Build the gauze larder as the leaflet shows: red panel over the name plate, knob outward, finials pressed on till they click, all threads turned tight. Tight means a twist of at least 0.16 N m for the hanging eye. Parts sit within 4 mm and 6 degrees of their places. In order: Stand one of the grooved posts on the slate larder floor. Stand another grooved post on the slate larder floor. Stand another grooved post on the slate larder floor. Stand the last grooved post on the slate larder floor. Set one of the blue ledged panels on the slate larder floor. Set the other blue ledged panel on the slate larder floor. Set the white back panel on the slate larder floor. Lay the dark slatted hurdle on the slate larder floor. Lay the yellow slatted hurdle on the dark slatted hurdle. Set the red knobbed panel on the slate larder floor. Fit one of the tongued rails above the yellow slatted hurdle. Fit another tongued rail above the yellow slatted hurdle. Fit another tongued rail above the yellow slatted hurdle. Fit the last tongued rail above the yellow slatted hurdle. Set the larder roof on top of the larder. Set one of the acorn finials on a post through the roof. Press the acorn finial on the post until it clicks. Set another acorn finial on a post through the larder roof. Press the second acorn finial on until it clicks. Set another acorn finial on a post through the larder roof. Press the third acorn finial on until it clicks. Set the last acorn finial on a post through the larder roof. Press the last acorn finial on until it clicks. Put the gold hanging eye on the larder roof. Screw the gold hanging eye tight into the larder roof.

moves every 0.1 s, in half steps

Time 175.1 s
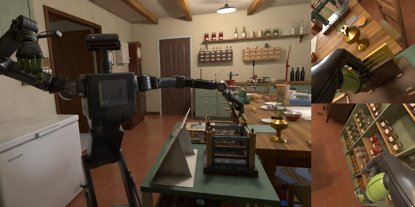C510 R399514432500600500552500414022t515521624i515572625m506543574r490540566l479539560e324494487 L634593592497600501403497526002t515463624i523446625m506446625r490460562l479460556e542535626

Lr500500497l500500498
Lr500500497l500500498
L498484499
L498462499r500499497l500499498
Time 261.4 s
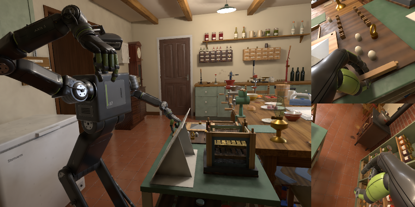C510 R460514420500600500587500451022t515521624i515572625m506543574r490540566l479539560e368494431 L533628628492595471404500528013t515468624i524439625m507439625r490459566l479461559e448550663

Lt501484494
Lt501486496r500500497l501499497
Lt501488496m500507497r500500497l501499497
Lt501489496i500507498
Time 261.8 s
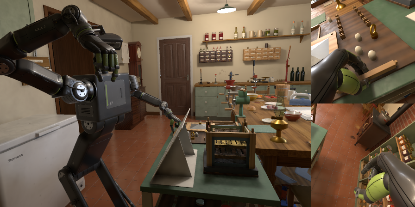C510 R460514420500600500587500451022t515521624i515572625m506543574r490540566l479539560e368494431 L533628628492595471404500528009t515465624i523441625m506441625r490460562l479460555e448550663

Lt501490497i500506498m500506498r500500497l500500498
Lt500491497m500505498l500500498
L503486499i499504498r500499497l500500498
L503464499t500492498i499504499m500504498l500499498
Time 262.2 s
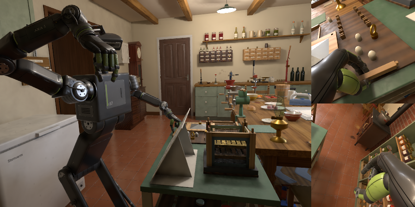C510 R460514420500600500587500451022t515521624i515572625m506543574r490540566l479539560e368494431 L533627628492595471404500528010t515466624i524441625m506441625r490459559l479460553e448550663

L501438498r500499498
L500420500r499499498
L501402498l500499499e477468501
L506384494t500493498i500503499r499499499e479470500
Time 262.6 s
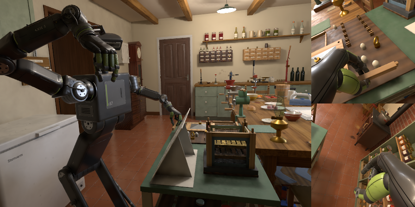C510 R460514420500600500587500451022t515521624i515572625m506543574r490540566l479539560e368494431 L533611628492595471404501528010t515466624i523441625m507441625r490458556l479459551e444543664

L522382480t500494498m499503499r500499499
L547394459
L571422438500500500500i499502499r500499500
L589454423m500503499l500500501
